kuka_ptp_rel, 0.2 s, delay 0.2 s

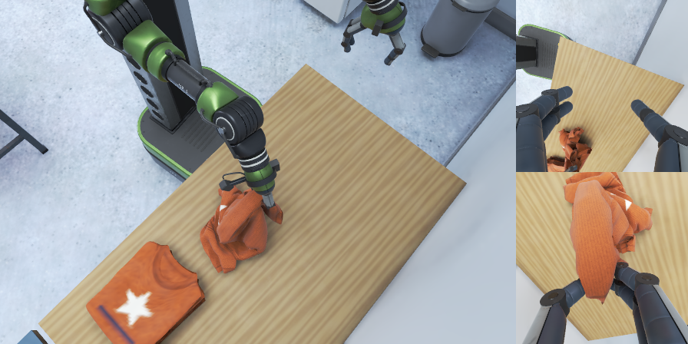R joints 6 -1 96 -19 -51 -151, 549 -300 182, 14 -2 -99, -87 48 -13, 0, tips 0 -10 146, 12 7 146, -12 6 147. L joints -18 10 105 -18 -79 -155, 560 97 304, 0 0 -100, 99 16 0, 80, tips 0 49 146, 12 -48 147, -12 -48 147. Torso joints 816. Base. Camera 706 -540 1102, -20 28 -94, 80 60 1

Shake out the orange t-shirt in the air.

R: PTP_REL {A1 -0.10, A2 -0.01, A3 0.02, A4 -0.08, A5 -0.03, A6 0.12}
L: PTP_REL {A1 0.00, A2 -0.03, A3 0.05, A4 0.00, A5 -0.01, A6 0.00}
L: GRIP(80.0)
